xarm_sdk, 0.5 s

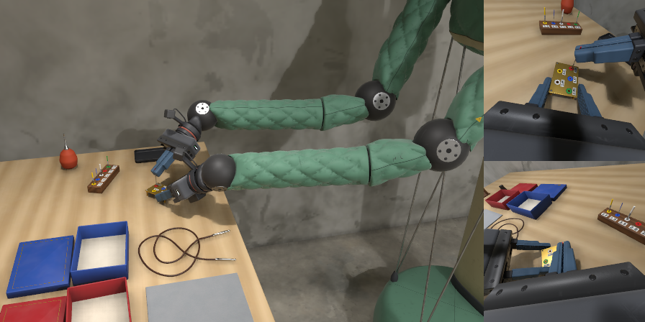R 997 -149 60, 73 47 -50, 54 -84 0, 1. L 980 -100 18, 52 -66 -55, -78 -62 0, 50. Camera 1116 985 672, -27 -85 -46, -95 30 0
right.set_servo_cartesian([997.3, -148.9, 60.1, -179.8, -60.2, 32.5])
right.set_gripper_position(7)
left.set_servo_cartesian([980.3, -99.6, 18.4, 179.9, -56.9, -51.5])
left.set_gripper_position(384)

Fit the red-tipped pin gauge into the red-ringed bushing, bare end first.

right.set_servo_cartesian([998.8, -147.7, 56.9, -179.8, -60.2, 32.5])
right.set_gripper_position(0)
left.set_servo_cartesian([980.2, -99.8, 17.4, 179.8, -56.9, -51.4])
left.set_gripper_position(307)
